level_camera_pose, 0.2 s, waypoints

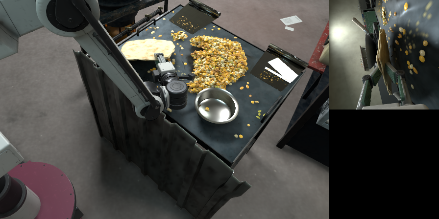R 9 747 770, -26 23 94, 6 97 -23, 7. Camera 825, 4 82 57, 100 -5 0
R502687443474523594506597477007

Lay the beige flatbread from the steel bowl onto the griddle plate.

R502693441475534590509594467005
